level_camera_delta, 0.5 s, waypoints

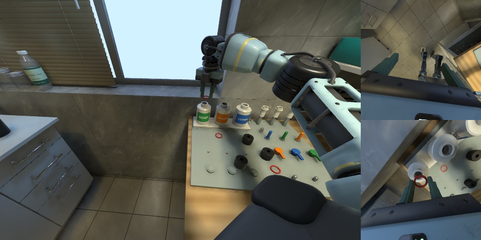R 126 270 564, 0 100 -1, 82 0 -57, 34. L -321 105 -25, 0 100 0, 84 0 54, 110. Base. Head -33 36. Camera 456, 0 59 80, 100 0 0

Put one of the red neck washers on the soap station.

R497498507500500500496 L500500500 B500500500
